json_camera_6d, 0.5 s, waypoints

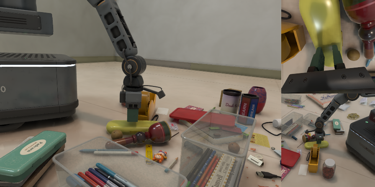R -30 86 678, -5 97 25, 6 25 -97, 24. Camera 311, 5 -97 -25
{"arm": {"position": [-0.030, 0.086, 0.678], "rotation": [0.997, 0.031, 0.072, 0.063, 0.249, -0.966], "gripper": 0.024}}

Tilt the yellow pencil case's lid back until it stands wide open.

{"arm": {"position": [-0.034, 0.100, 0.685], "rotation": [0.997, 0.030, 0.073, 0.063, 0.249, -0.966], "gripper": 0.024}}
